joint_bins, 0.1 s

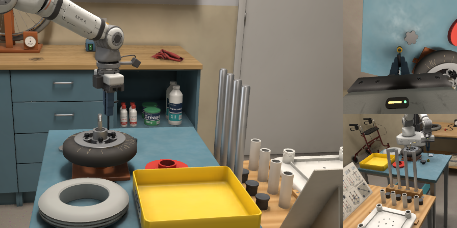R joints -38 46 71 0 63 -165, 578 409 115, 0 0 -100, 39 -92 0, 5. Torso joints 489. Base. Camera 511 -932 534, 18 94 -30, 98 -18 4

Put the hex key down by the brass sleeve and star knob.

128 129 129 128 126 128 0 128 128 128 128
